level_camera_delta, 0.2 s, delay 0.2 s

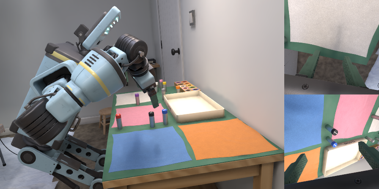R -5 205 719, 14 82 55, -41 -46 79, 110. L -100 282 1379, 0 100 0, -100 0 -10, 49. Base. Camera 1178, -3 27 96, 99 11 0

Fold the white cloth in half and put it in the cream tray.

R516508566520473491500 L500500500
